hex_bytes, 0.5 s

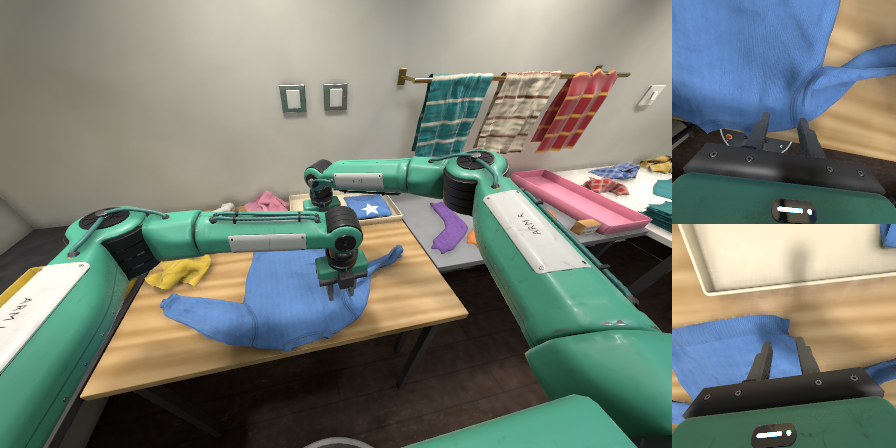R -43 494 577, 0 100 0, 96 0 28, 35. L 13 488 333, 0 100 0, 97 0 26, 42. Base. Head -12 38. Camera 1341, 0 62 78, 100 0 0

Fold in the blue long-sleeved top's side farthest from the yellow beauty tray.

84A80A7FF7FF803830AE58D4AF680E8008008009EC800800800800800
